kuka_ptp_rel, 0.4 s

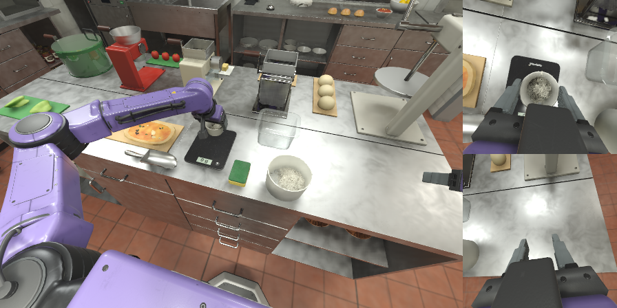R joints 163 14 -29 115 65 -25 -83, 524 -439 187, 61 5 -79, 9 -100 0, 50. L joints 94 52 84 99 -86 -81 75, 617 235 131, 46 0 -89, 0 -100 0, 75. Torso joints 804. Camera 123 22 613, 60 18 -78, 28 -96 0

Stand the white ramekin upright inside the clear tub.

R: PTP_REL {A1 0.07, A2 -0.36, A3 -0.07, A4 -0.02, A5 -0.04, A6 -0.30, A7 0.44}
L: PTP_REL {A1 2.04, A2 -1.58, A3 0.64, A4 -0.48, A5 2.69, A6 -2.75, A7 1.39}
L: GRIP(65.1)
SET_torso({t1 -1.6})
